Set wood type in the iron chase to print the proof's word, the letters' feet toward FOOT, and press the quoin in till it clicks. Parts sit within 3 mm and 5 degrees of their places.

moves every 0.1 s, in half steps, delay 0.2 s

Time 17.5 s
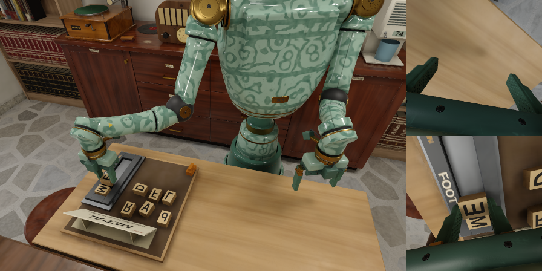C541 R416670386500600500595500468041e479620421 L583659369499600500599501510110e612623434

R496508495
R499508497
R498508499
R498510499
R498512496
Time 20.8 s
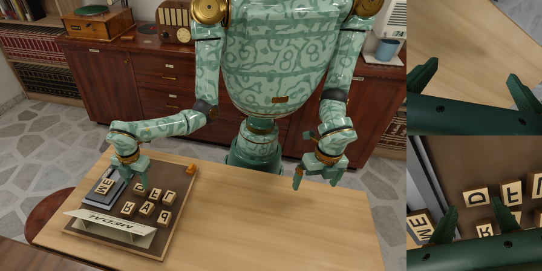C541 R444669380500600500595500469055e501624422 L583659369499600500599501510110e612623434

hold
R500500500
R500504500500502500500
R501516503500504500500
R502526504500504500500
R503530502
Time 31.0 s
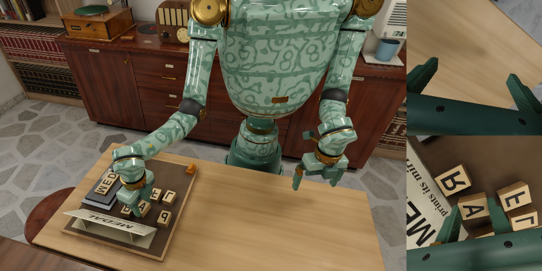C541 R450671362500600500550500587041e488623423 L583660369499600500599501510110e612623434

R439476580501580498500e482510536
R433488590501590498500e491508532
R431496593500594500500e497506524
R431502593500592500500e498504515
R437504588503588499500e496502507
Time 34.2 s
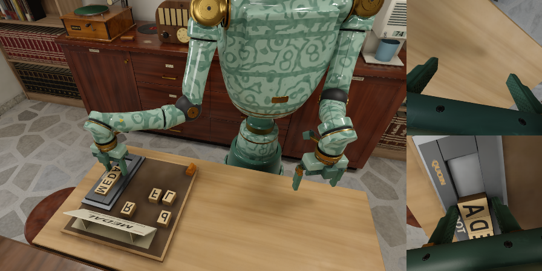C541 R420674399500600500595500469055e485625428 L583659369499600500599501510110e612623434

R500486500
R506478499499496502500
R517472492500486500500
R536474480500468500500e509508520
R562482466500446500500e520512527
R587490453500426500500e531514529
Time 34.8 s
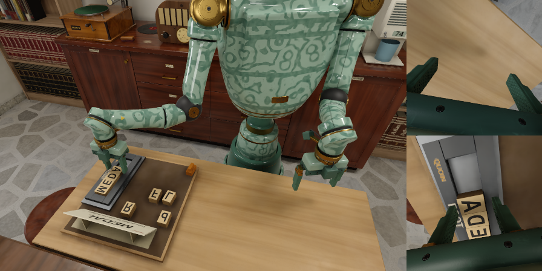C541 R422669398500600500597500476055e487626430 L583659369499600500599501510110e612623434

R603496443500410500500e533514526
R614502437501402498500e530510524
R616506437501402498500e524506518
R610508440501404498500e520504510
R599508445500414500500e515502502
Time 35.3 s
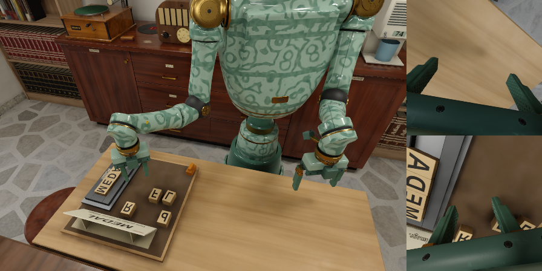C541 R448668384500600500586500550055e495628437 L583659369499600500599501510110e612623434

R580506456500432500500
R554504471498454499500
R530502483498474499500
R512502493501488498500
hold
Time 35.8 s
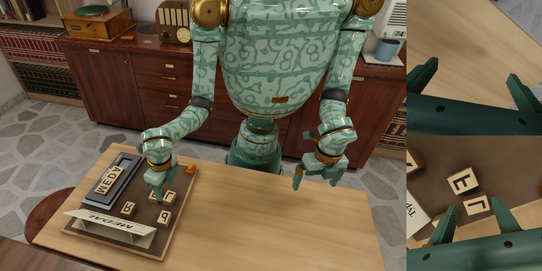C541 R469669372499600500540500592055e498629436 L583659369499600500599501510110e612623434

R500500500498500499500
hold
hold
R500512504
R500524507
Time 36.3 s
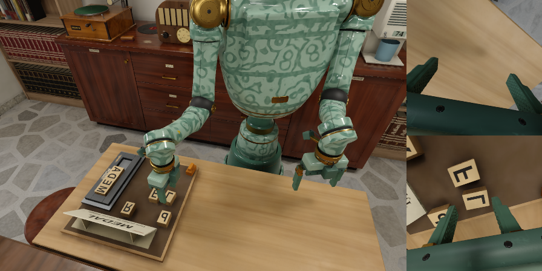C541 R470669371500600500537500593055e498629436 L583659369499600500599501510110e612623434

R501528506
R502526501
R502518501
R500508500500500500476
R500504500
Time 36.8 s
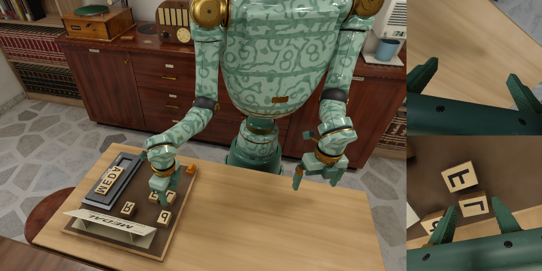C541 R470676372500600500538500593055e502629436 L583659369499600500599501510110e612623434

hold
hold
R500496500
R498482503500498500500
R493464507500494500500
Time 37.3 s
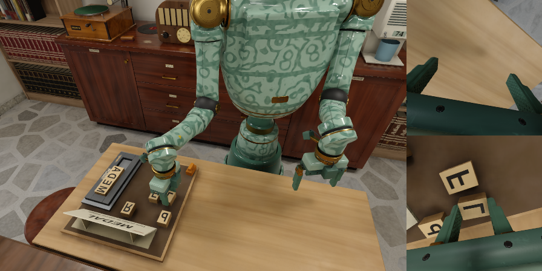C541 R470676372500600500537500593041e502629436 L583659369499600500599501510110e612623434

R478454517500480500500e445502522
R462452530500462500500e418498535
R442462546500440500500
R426476557503424499500
R417488563503416499500
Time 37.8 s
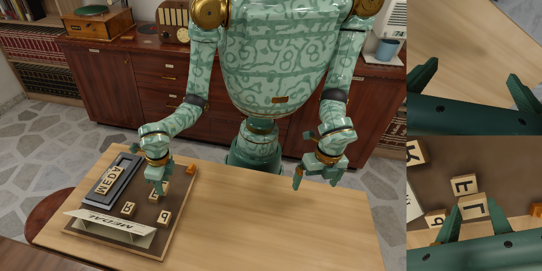C541 R462666378499600500510501599041e486628444 L583659369499600500599501510110e612623434

R414494564501414498500
R413496565500414500500e460484551
R413498565500414500500e485492535
R416502565502416501500e493496526
R420504563501420503500e492496521
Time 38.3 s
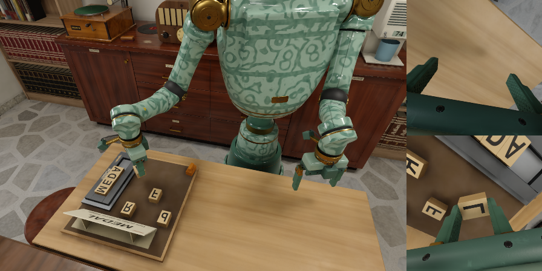C541 R439664396501600500436501577041e471624458 L583659370499600500599501510110e612623434

R433508552501434503500e498498511
R452514538502450501500e504502500
R474518522502472501500e511506490
R489518510502488501500e515508488
R496514502e516508486
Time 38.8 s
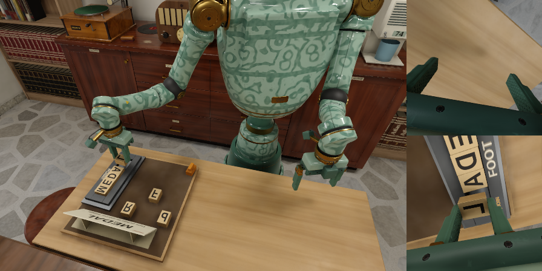C541 R423667408500600500406500533041e471624460 L583659370499600500599501510110e612623434

R500512500e515506488
Re509504494
hold
hold
hold
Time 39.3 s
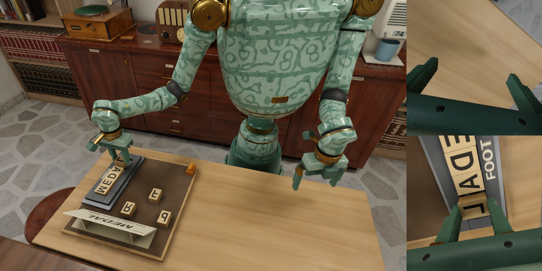C541 R423670408500600500405500531041e474625458 L583659369499600500599501510110e611623434

R500502500
R500506500500498500500e510504492
R500508500e516506486
R498508499e515506484
R499508497e512504484
R499510497e512504484
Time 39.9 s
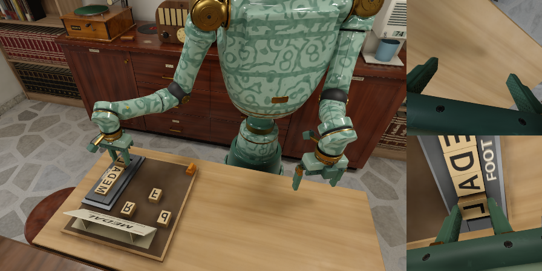C541 R423671408500600500405500531041e476626455 L583659369499600500599501510110e611623434

R499508497e514504483
R499508497e514504483
R499504497
R498504499
hold
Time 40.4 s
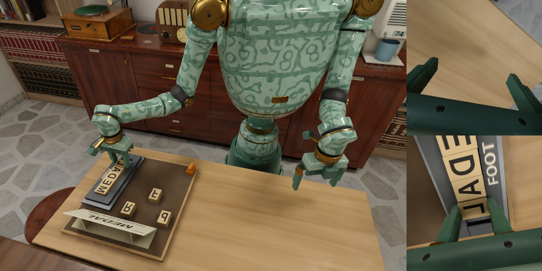C541 R422674407500600500405500530041e479627451 L583659369499600500599501510110e612623434

R500500500
hold
hold
R500500500500500500514
hold
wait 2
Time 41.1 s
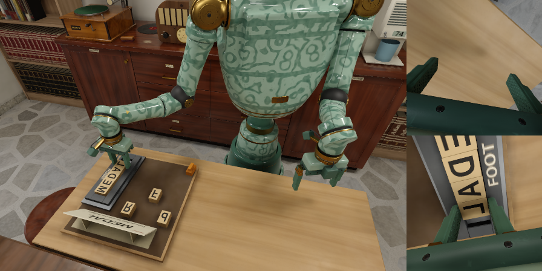C541 R422674407500600501405500531055e479627450 L583659369499600500599501510110e612623434

R502492501
R502482501
R507472500497496501500
R517468499497488501500
R542472498500474500496
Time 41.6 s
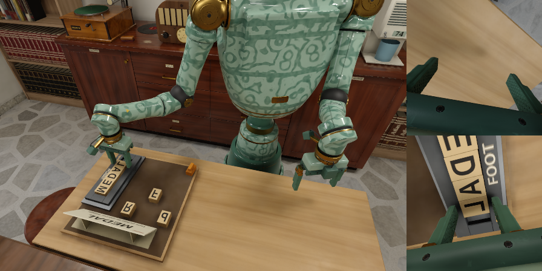C541 R423671407500600500404500530055e478627452 L583659369499600500599501510110e612623434

R569480496503456499500
R592490497501440498497
R609498496501430498500
R620502494501424498496
R623502493501422498500
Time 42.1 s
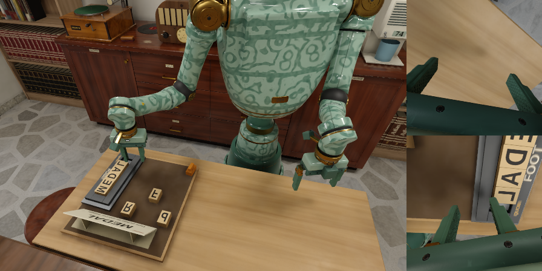C541 R442666406499600500401499486048e481627465 L583659369499600500599501510110e612623434

R622504495501424498496
R622506495501422498500
R613506494499426497500
R600508495499434497500
R580508497501450498500
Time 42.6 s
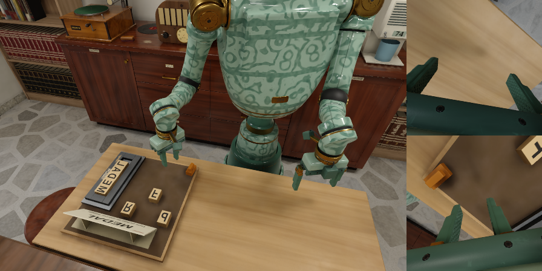C541 R475667404499600500435499424040e484626474 L583659369499600500599501510110e611623434

R554506497500466500500
R530502498498480499500
hold
hold
hold
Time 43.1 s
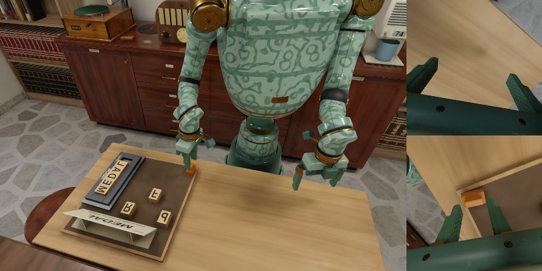C541 R487668403499600499459499409040e484625475 L583659369499600500599501510110e612623434

R499508502501500498500
R498518503
R499526502
R499528502
R500520500
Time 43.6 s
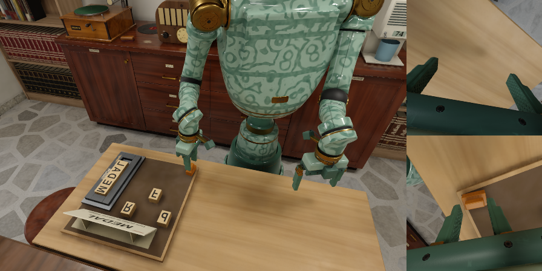C541 R487672404500600500459500409040e487626475 L583659370499600500599501510110e612623434

R500510500500498500481
R500504500
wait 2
R499498502500502500500
R489484502500508500500
R475466505500518500500
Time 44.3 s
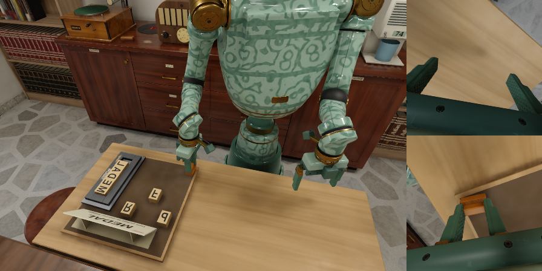C541 R487675404501600500459500409031e488626476 L583659370499600500599501510110e612623434

R448454512500536500500
R422452514500552500500
R404462517500564500500
R393476519502574501500
R386490519502578501500
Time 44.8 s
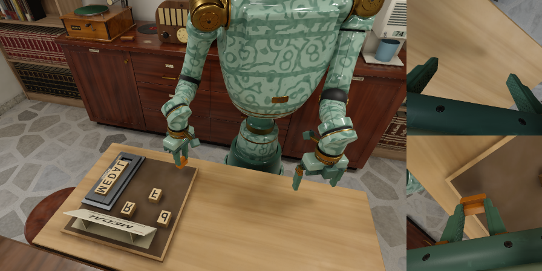C541 R474665406501600499433500426031e483625476 L583659370499600500599501510110e612623434

R383500520501578503500
R384508521499578502500
R387512520499576502500
R398516518501568503500
R411518517502560501500
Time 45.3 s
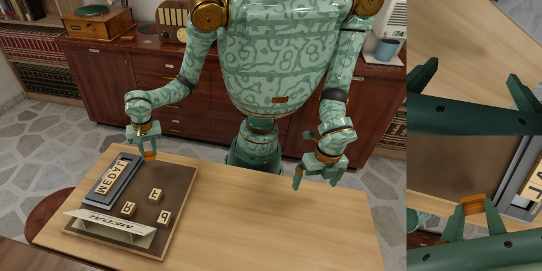C541 R443664412501600499401501489031e481626468 L583659369499600500599501510110e612623434

R438516512502544501500
R462510507501526503500
R482504503501512503500
hold
hold
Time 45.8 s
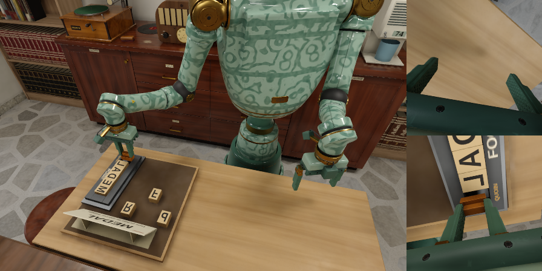C541 R425668415501600500405500530031e479627460 L583659369499600500599501510110e612623434

hold
R500500500
R499502494
R496504491
R497506493
R498506496499500502500
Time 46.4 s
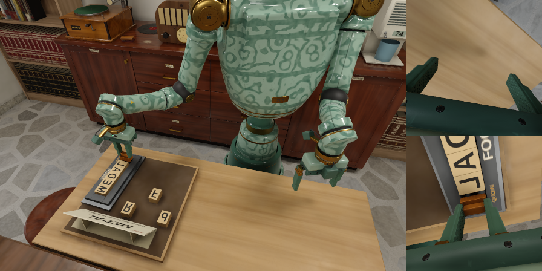C541 R425669414500600500405500531031e479627458 L583659370499600500599501510110e612623434

R500506500
R500508500
R500510500
R500512500
R502510501
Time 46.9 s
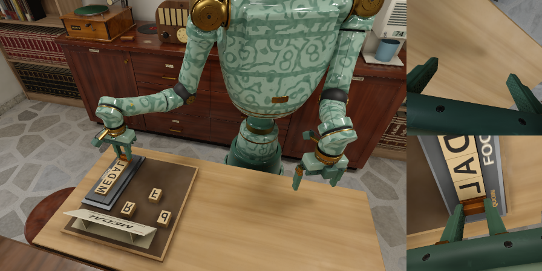C541 R424671413500600500405500531031e481628457 L583659370499600500599501510110e612623434

R500510500
R500514500
R500518500
R500522500
R500524500
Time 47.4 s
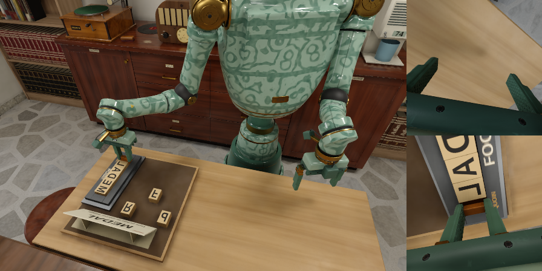C541 R424672413500600500405500531031e481628456 L583659370499600500599501510110e612623434

R500522500
R500520500
R500516500
R500512500
R500506500
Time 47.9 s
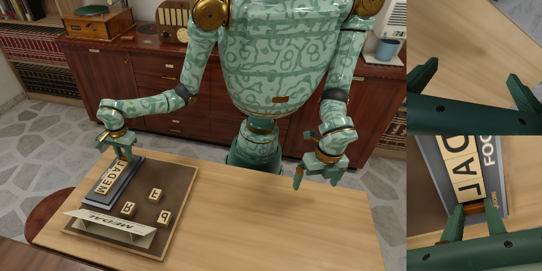C541 R424673413500600500405500531031e481628456 L583660370499600500599501510110e612623434

R500502500
R500500500
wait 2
R500498500
R500496500
hold
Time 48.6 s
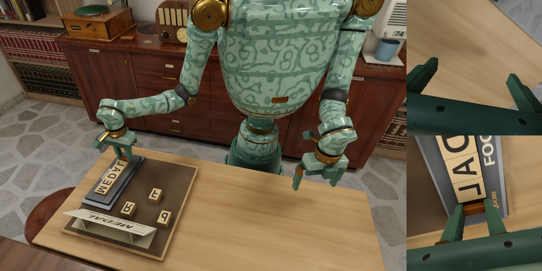C541 R424673413500600500405500531031e482628456 L583659369499600500599501510110e611623434

R500494500
hold
hold
R500496500
R500500500501500498511
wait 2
R502500501500500500500
R502498501
R502484501
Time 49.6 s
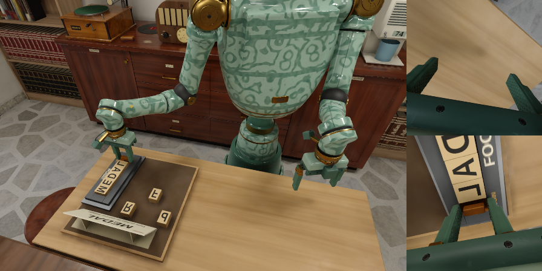C541 R424673413500600500405500531042e481628456 L583659369499600500599501510110e612623434

R501466498
R496446488
R490434475
R486428458
R484426447
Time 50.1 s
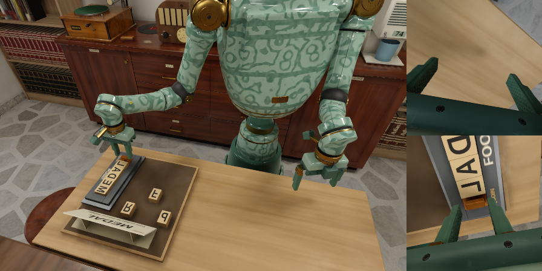C541 R424664411500600500405500531042e474625458 L583659370499600500599501510110e612623434

R482432446
R485442450
R487456461
R490470475
R496484488
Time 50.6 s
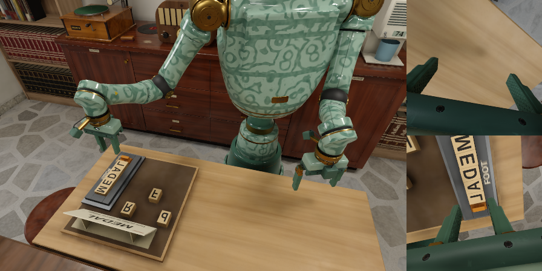C541 R419646398500600501405500531042e457616453 L583659369499600500599501510110e612623434

hold
hold
hold
hold
hold
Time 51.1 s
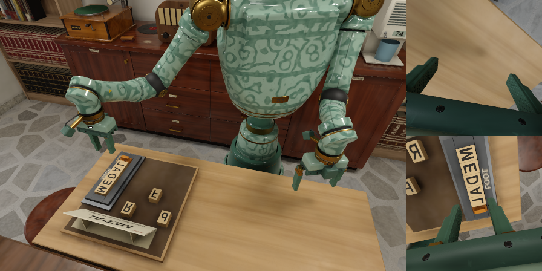C541 R419644396500600500405500531042e455615452 L583659369499600500599501510110e612623434

hold
hold
hold
hold
hold
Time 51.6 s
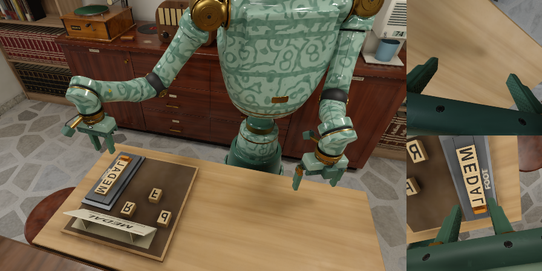C541 R419644396500600500405500531042e455615452 L583659369499600500599501510110e612623434

done
